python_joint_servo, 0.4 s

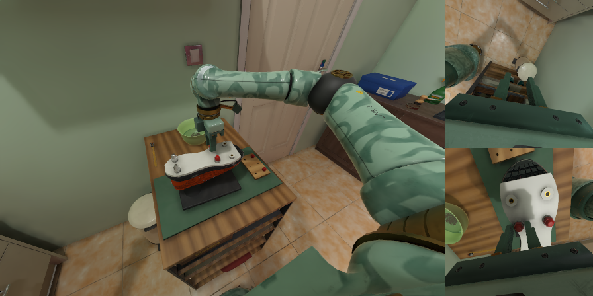R joints 104 36 -93 94 129 -109 4, 518 -174 209, 0 1 -100, -100 3 0, 26. L joints 94 71 -71 104 130 -125 -4, 476 413 262, 13 5 -99, 97 18 14, 34. Torso joints 312. Base. Head -26 43. Camera 151 -37 553, 66 -33 -68, -44 -90 0
right.servo_j([1.815, 0.634, -1.631, 1.644, 2.260, -1.894, 0.069])
right.gripper.move(0.026)
left.servo_j([1.645, 1.240, -1.237, 1.810, 2.264, -2.187, -0.072])
left.gripper.move(0.034)
torso.move(0.312)
base.move(0.000, 0.000, 0.000)
head.move(-0.458, 0.744)

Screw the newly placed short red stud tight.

right.servo_j([1.681, 0.631, -1.443, 1.649, 2.246, -2.063, -0.811])
